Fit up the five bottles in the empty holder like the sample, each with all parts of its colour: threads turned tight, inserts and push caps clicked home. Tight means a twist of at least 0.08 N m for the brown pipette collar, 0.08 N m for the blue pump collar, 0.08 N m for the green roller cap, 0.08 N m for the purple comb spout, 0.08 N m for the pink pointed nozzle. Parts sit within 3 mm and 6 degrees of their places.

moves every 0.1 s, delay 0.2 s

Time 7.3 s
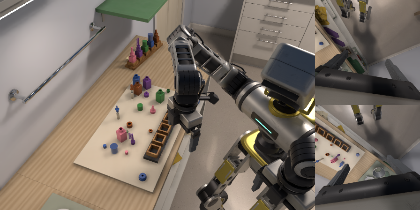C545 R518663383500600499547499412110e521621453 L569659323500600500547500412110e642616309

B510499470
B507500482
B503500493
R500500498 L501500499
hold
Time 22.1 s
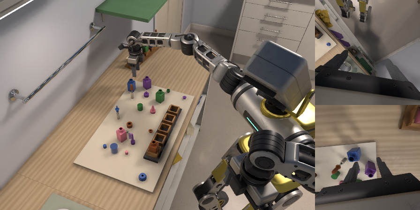C545 R471731546500600500523500597052e538668521 L553659327500600500536500407110e621616303

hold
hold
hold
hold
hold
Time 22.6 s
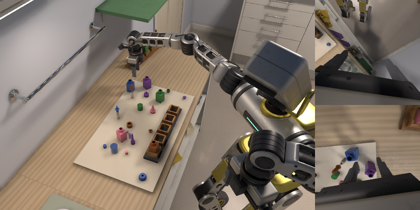C545 R471731546500600500523500597052e538668521 L553659327500600500536500407110e621616303

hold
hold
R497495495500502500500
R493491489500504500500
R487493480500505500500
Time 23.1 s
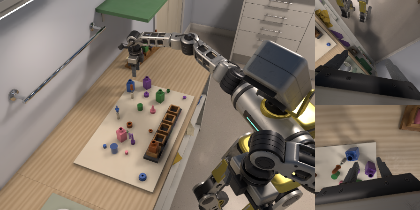C545 R471731546500600500524500597052e538668521 L553659327500600500536500407110e621616303

R483499474500507500500
R485506479500506500500
R491510487
R497507495
R499502498
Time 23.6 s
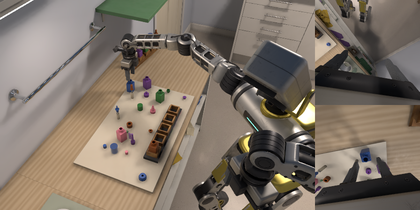C545 R464730536500600500533500594052e534666518 L553659326500600500536500407110e621616303

hold
hold
hold
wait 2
R500507501
R500515501500499500500
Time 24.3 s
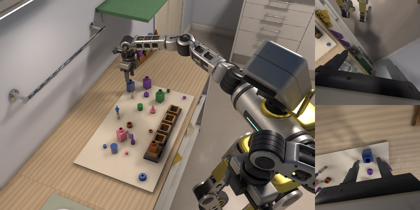C545 R463731535500600500533500594052e533666518 L553659327500600500536500407110e621616303

R500520500
R500522500
R500519500
R500514500
R500508500
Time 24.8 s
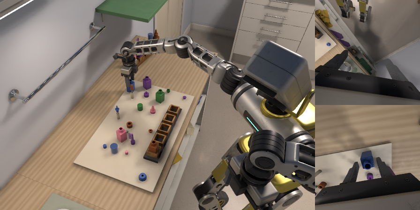C545 R463741535500600500532500595052e531668516 L553659327500600500536500407110e621616303

hold
hold
R500499500500500500472
hold
R500500500
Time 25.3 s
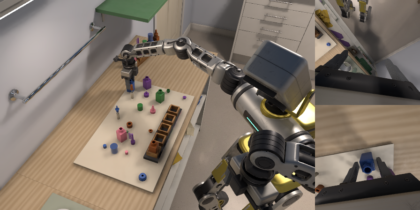C545 R463744535500600500532500595052e530669516 L553659327500600500536500407110e621616303

hold
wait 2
R500490500
R500479500
R500473500
R500471500
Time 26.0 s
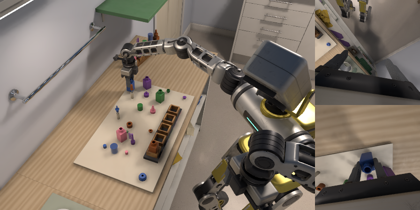C545 R463741535500600500532500595035e531669516 L553659327500600500536500407110e621616303

R500470500
R501470499
R503467493
R506465485
R513475470
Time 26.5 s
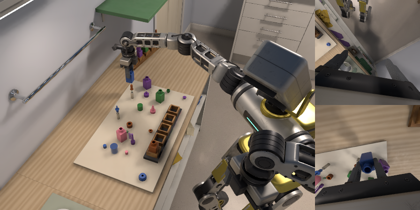C545 R464724534500600500532500595035e534666518 L553659327500600500536500407110e621616303

R519488457500501499500
R521499451
R522506450
R522508450
R522509450499501499500
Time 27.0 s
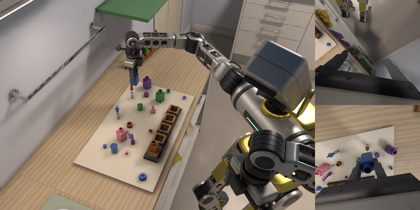C545 R472715514500600501533499594035e543667524 L553659327500600500536500407110e621616303

R522509449
R522509449
R522509449
R522508449499501500500
R522508449
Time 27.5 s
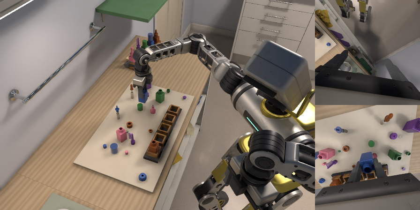C545 R484719487500600501534499594035e545669525 L553659327500600500536500407110e621616303

R522508449e482489488
R522509450e478487486
R521509451499501499500e474485481
R520512453e472487478
R518514458e473491477
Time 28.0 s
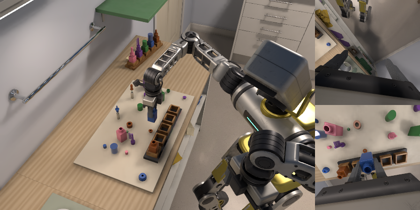C545 R497724459500600501535500594035e537665520 L553659327500600500536500407110e621616303

R513517471
R507518485
R503511494
hold
R500500500
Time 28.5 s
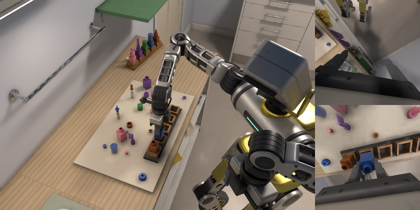C545 R504732443500600500536500593035e525661510 L553659327500600500536500407110e621616303

hold
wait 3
R500502500
R500504500
R500504500
R500504500
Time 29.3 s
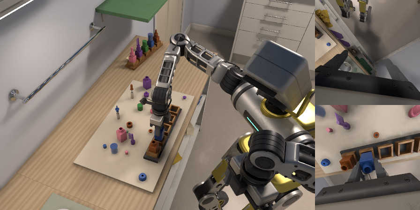C545 R504733443500600500536500593035e525661510 L553659327500600500536500407110e621616303

R500505500
R499505500
R499505499
R500505500
R500505500501501501500
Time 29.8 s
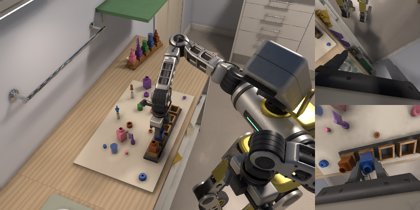C545 R504735443501600500535500594035e524662510 L553659327500600500536500407110e621616303

R500505500
R500505500500500500500
R500505501
R500505501
R500505500
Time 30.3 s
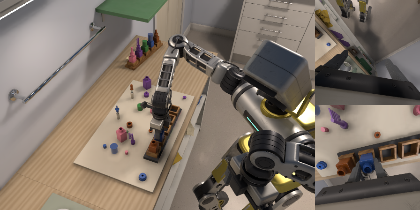C545 R504738443500600500536500593035e523663509 L553659327500600500536500407110e621616303

R499504500
hold
hold
hold
R500500500
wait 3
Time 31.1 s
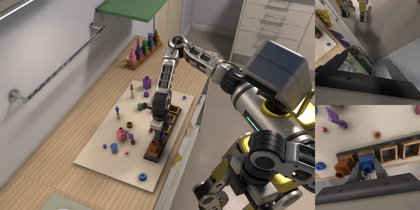C545 R504739443500600500536500593035e523663509 L553659327500600500536500407110e621616303

R500500500500500500514
hold
hold
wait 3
R499494500
R499486500
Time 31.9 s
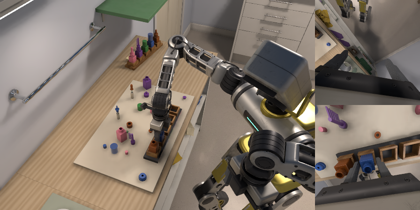C545 R504739443500600500536500593049e523663509 L553659327500600500536500407110e621616303

R500478500
R501472502500499500503
R501472513500494500500
R501477526500487500500
R501488541500480500500
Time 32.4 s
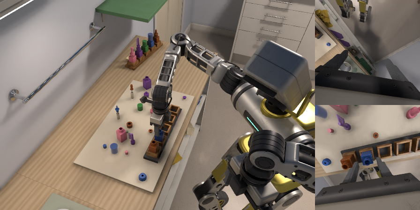C545 R504729444500600500534500594052e525661511 L553659326500600500536500407110e621616303

R500497552500475499500
R501503556500472499500
R501504556500471500500
R501505556501471500500
R501505556501471500500e542522511
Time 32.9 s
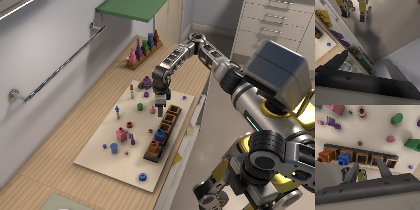C545 R504725469500600499491501600052e546670525 L553659327500600500536500407110e621616303

R501505557501471500500e537522506
R501505556500472500500
R501506554500472500500
R500507550501473500500
R499509537501481500500e512505500
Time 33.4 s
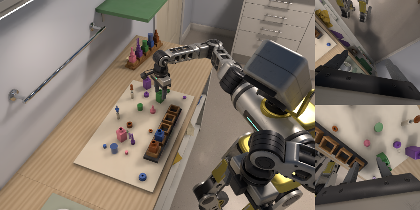C545 R505727501500600499441501581052e568681531 L553659327500600500536500407110e621616303

R500511522501490500500
R500507510501496500500
R500502503
hold
hold
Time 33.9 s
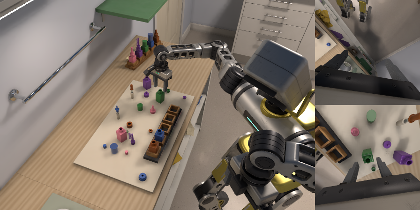C545 R505731515500600500423500564052e574683531 L553659327500600500536500407110e621616303

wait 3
R500507500500499500500
R500515500
R500520500500499500500
R500522500
R500520501e501502500
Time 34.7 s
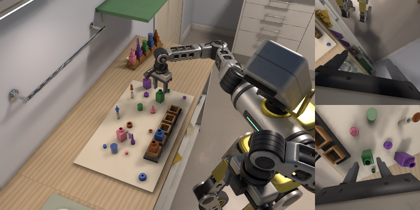C545 R505736515500600500422500563052e574682531 L553659327500600500536500407110e621616303

R500515500e499505499
R500507500e501501500
R500502500e501500500
Re501500500
R500500500500500500472
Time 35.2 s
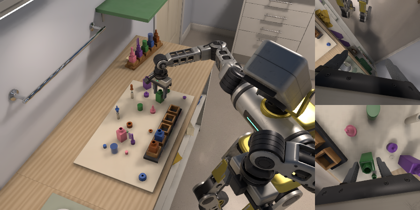C545 R504744515500600500422500563052e574683531 L553659327500600500536500407110e621616303

hold
hold
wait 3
R500491499500499500500
R501482495500497500500
R502476483500495500500
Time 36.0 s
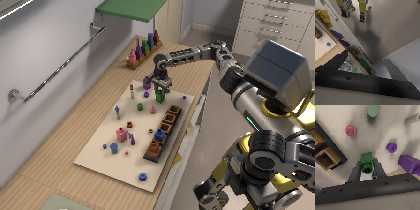C545 R504744515500600500422500563035e574683531 L553659327500600500536500407110e621616303

R502474471500493500500
R503480460500493500500e488497500
R505490452500493499500e482498499
R505495448500493499500
R504496448499493500500
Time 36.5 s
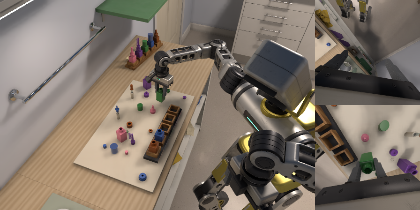C545 R506732503499600501416499555035e572681531 L553659326500600500536500407110e621616303

R505497448499493500500
R505498448499493500500
R504499451499493500500
R504501456499493500500
R503505467499495500500
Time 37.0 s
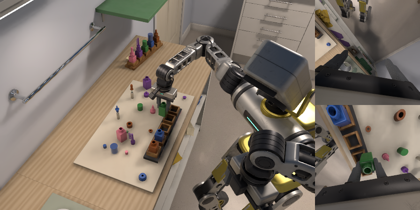C545 R508730474500600501410500543035e555674529 L553659327500600500536500407110e621616303

R501507480
R500505491500499500500
hold
hold
R500500500
